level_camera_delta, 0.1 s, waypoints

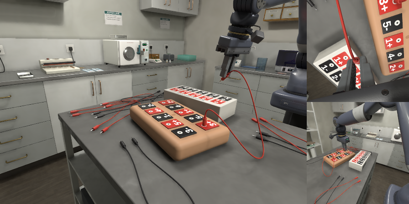R 254 107 606, -10 98 16, -88 -1 -47, 10. Base. Camera 1170, 1 34 94, 100 -2 0

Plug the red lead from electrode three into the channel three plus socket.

R475502571479500489490 B500500500
